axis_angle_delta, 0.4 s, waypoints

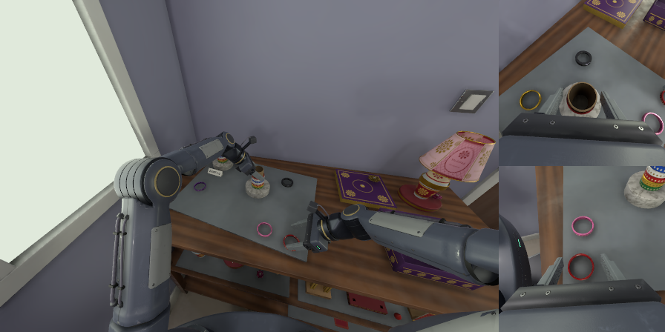R 366 -138 51, 23 60 -77, 94 -35 0, 72. L 626 -18 116, 19 -61 -77, -95 -31 0, 72. Base. Camera 59 2 598, 79 3 -62, 3 -100 0

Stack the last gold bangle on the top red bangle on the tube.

left position: -1.1 3.7 2.3
